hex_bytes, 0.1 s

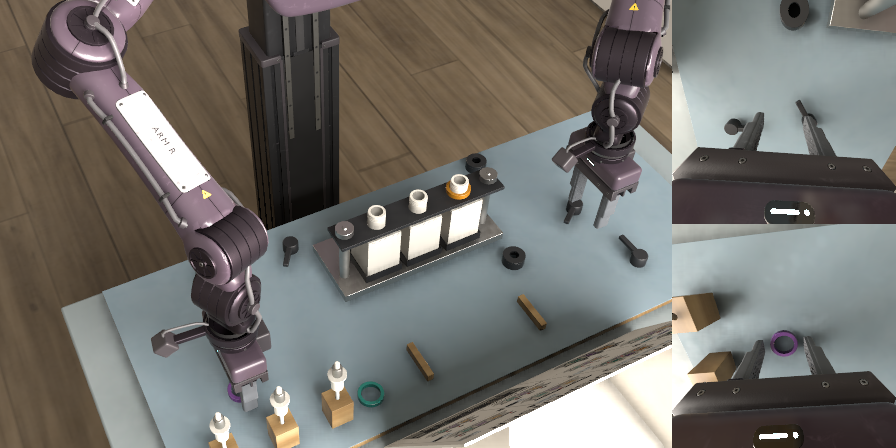R -137 1053 650, 0 100 0, -44 0 90, 52. L 385 1008 938, 0 100 0, -45 0 89, 52. Base. Camera 1933, 0 74 67, 100 1 0

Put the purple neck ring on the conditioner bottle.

7FC80580780080080086080080080080080080085E800800800
